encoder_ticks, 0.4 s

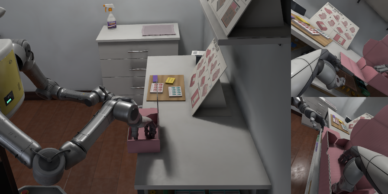R joints 50 33 -48 98 59 -65 2, 671 -34 818, 1 1 -100, 50 86 1, 75, tips 11 5 133, 25 96 135, 7 96 135, -11 97 132. L joints -3 35 -20 113 30 -20 80, 592 227 787, 39 -87 -31, -92 -40 -2, 29, tips 15 -29 134, 24 -74 135, 6 -74 135, -11 -75 132. Torso joints 654. Base. Camera 786 -1175 1659, -7 87 -48, 100 5 -5
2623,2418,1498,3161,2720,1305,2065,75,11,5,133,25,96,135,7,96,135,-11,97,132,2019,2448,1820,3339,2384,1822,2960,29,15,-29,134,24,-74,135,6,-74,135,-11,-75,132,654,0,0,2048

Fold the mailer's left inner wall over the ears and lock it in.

2616,2415,1493,3148,2725,1311,2053,60,12,12,134,25,96,135,7,92,136,-11,97,132,2051,2530,1781,3352,2387,1914,2885,36,15,-24,134,25,-78,135,6,-77,135,-11,-78,131,653,0,0,2048
